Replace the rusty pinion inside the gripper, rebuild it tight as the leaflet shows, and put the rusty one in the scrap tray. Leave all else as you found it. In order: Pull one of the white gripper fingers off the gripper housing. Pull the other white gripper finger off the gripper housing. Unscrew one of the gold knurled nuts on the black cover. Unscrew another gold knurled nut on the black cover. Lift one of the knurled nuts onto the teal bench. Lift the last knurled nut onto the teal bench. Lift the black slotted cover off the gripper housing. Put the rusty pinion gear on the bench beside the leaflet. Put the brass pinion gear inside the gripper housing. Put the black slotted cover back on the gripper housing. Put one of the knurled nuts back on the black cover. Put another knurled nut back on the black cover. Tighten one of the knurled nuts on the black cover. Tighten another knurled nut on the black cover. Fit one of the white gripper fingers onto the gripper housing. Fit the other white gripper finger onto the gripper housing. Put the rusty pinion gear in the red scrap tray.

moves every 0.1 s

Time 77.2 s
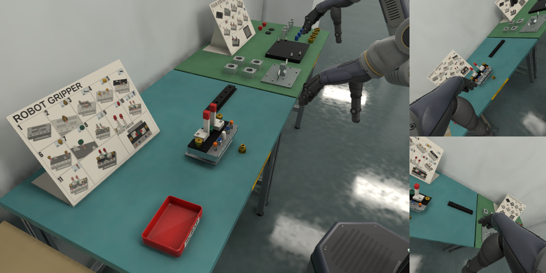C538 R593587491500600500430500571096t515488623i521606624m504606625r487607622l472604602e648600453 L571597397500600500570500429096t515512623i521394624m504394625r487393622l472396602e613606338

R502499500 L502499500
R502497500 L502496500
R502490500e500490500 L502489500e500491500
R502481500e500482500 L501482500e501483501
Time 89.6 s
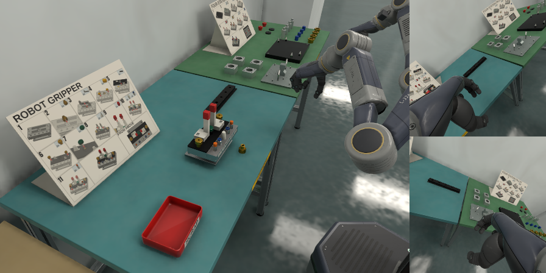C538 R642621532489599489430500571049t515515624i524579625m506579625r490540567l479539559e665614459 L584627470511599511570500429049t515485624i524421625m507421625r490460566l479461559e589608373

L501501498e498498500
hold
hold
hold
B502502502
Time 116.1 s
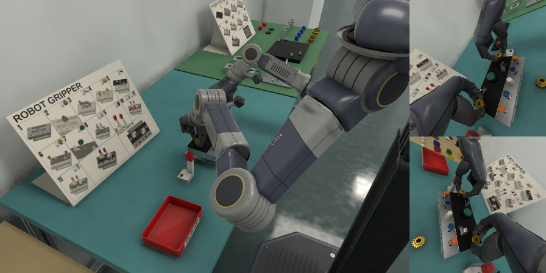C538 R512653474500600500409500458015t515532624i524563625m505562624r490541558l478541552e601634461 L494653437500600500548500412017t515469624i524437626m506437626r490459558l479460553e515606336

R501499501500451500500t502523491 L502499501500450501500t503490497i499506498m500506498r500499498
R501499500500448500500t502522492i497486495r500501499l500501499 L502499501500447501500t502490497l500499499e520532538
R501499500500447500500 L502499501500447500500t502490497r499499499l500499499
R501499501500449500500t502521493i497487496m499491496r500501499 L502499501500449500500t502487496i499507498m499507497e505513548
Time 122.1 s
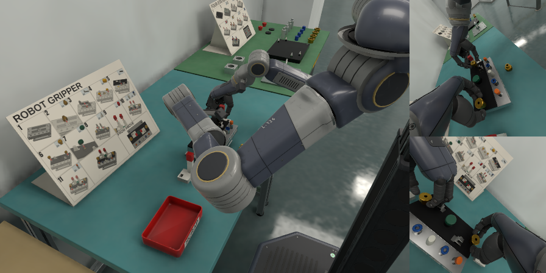C538 R512653474500600500409500543023t514528624i524566625m506566624r490542556l478542551e607635459 L493653437500600499465499407026t515473624i524433626m506432625r490458560l478459555e506597340

R501500499500548500500t501504501i500495500m501497501r500498510l501497508 L501498501501549500500t500495500i500505500m500505500r500501507l501502505
R501500500500545500500 L501499501501545499500l501501504
R501499500500537500500i500501500m500496501 L501499501500536499500m500505500r500501504e487488536
R501499500t502505498i499498499m500499499r500500502 L501499501500518500500t500495498i500503499m500501499
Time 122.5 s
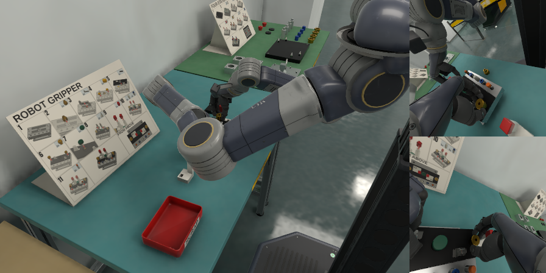C538 R512653473499600500449500586020t514529625i524565626m506563626r490540566l479538559e599633457 L493653438501600500418501443020t515471625i524436626m506436626r490460566l479461559e500593355

R501499500500498499500t502514495i498494498m499496497r500500498l500501498 L502499500500499501500t501486495i499506497m500504497r500500497l500499498
R501499500500477499500t503519493i498490497m500494496r500500497l501500497 L502499499500478501500t501478492i498510496m500508496l501500497
R501499500500462500500t503521493i499490497m500493497r500500497l501500497 L502499499500461500500i498510497r500500497l501499497e512510466
R502499501500455501500t502521493i499489497r500500497l501500497 L502499500500454500500t502486496i499507498m500506498r500500497l501499498
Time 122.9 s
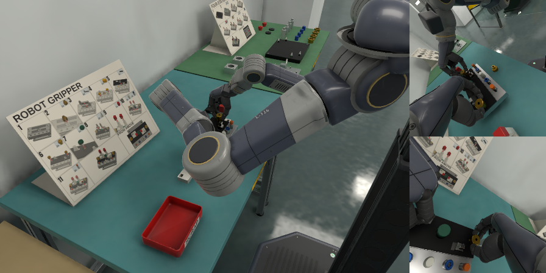C538 R512653473501600500420501559016t515532624i524564625m506563624r490540563l479539556e604634458 L493653437500600500447500415017t513468624i524437625m506436625r490460563l479460556e503595348

R501499501500453501500m500492498r500500497 L502499500500453500500t504484495i499508498m499507497l501500498
R501499501500454501500m499492497r500500497l500500498 L502499500500454500500t504482494i499509497m499508497r500500497l500500498e520517476
R501499500500456500500r500500497l500500498 L502499500500456500500t505479493i498510497m499509496r500500497l500500498
R501499500500457500500 L502499500500457500500l500500498e520522493
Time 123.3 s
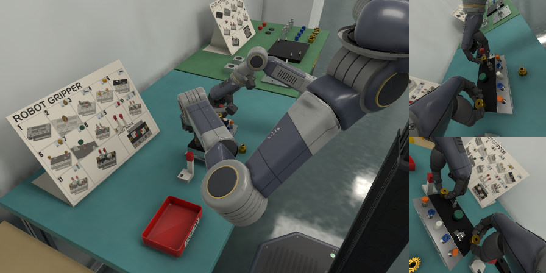C538 R512653474501600500400501495016t515532624i524564625m506563624r490540559l479539554e606635459 L494653437500600500512500401016t514468624i524437625m505436624r490460559l479460554e511602336

R501499500500456500500 L502499501500457500500m500510497r500499497l500499498
R502499500500455500500i498488496r500501498l500501499 L501499501500456501500i498511497l500499498
R501499500500452500500 L501499501499452501500
R501499500500449500500 L501499501499448500500
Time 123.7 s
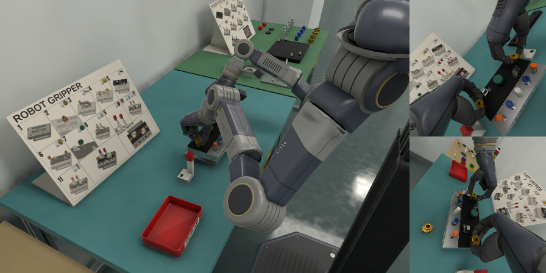C538 R512653474500600501427501431016t514532624i524563625m505563624r490541557l479540552e594632465 L494653438501600500573500432016t514469624i524437625m506437625r490459557l478459552e522615341

R501499500500447500500r499501499l500501499 L501499501500447500500m500509496r500499499l500499499e515523543
R501499500499448500500 L501499500499448501500
R502499500499454500500 L501499500499452501500e498505546
R502499500500462500500t502516495i498491498m500494498r500501499 L502499500499461500500t503483495i499507498m500506498r500499500
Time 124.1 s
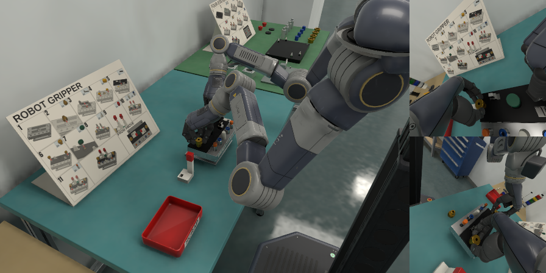C538 R512653474500600500493500400016t514532624i524563625m505563624r490541557l478541551e579624474 L494653438500600501600500499016t514469624i523438625m506437625r490458556l478458551e526623359

R502499500500480500500t501505498i499497499m500498499r501500500 L502499500499479500500t501494498i500502499m500502499r499500500
R502499500500500500500t500499500i500501500m500501500 L502499499499499500500t500501500i500499500m500499500r500501500
R502499500501521500500t500498500i500502500m500502500r500499500 L502499499499521500500t501502500i500498500m500498500r500501500
R502499500501538500500t500497500i500503500m500503500 L501500499499538500500t501503500i500497500m500497500e501498466
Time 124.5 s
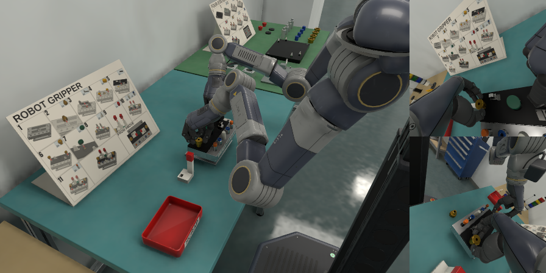C538 R512653474500600500482500402021t513530624i524566626m505566625r490541557l478541551e578624475 L494653438500600501599500488021t514471624i524436625m506434625r490459556l478458551e526623361

R502500499500548501500 L501500499499547500500
R501500500500552501500 L501500498499551500500e493485456
R501500500500552500500i501500500 L501500499500553500500i500499500r500501504l501502502
R501500499500552500500i500499500 L500500499500553500500t501501500i500499500l501503504
